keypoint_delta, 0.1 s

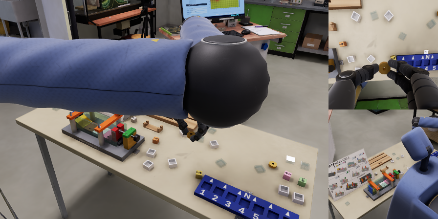R 105 547 719, 3 100 -1, 79 -3 -61, 19, tips 0 -21 176, 15 21 178, -15 20 178. Base. Camera 727, 1 53 85, 100 -2 0

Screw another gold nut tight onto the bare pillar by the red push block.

R448500517508499487489500512t500511496i500491497m500490497 B500500500
